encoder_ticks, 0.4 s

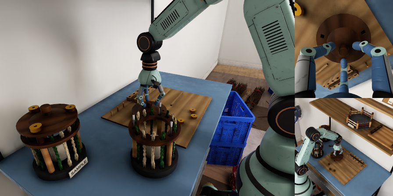R joints 4 12 107 2 50 -20, 435 -31 885, 0 1 -100, 97 26 1, 46, tips 0 -31 147, 27 15 147, -27 16 146. Torso joints 154. Base. Camera 103 558 1258, 44 -77 -47, -87 -50 0
2097,2186,3260,2068,2616,1816,46,0,-31,147,27,15,147,-27,16,146,154,0,0,2048

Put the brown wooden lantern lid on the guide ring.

2097,2192,3265,2069,2605,1816,29,0,-18,147,17,9,147,-17,10,146,154,0,0,2048
